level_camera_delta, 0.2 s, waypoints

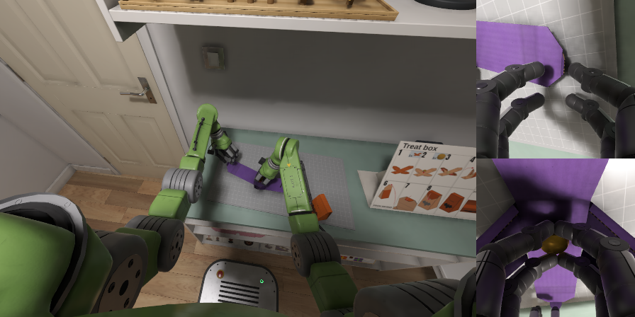R 105 699 399, -23 96 12, -45 0 -89, 0, tips 19 -8 146, 18 6 146, -18 8 145, -18 -5 145. L -41 689 499, 32 93 -17, -83 36 43, 22, tips 19 20 146, 18 -19 146, -18 -19 146, -18 19 146. Base. Camera 1531, 0 81 59, 100 0 0

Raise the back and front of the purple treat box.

R500502500499500500500t500501499i500497498m500498500r500502500 L496512501496500491501t500500500i500499500m500499500r500501500 B500500500
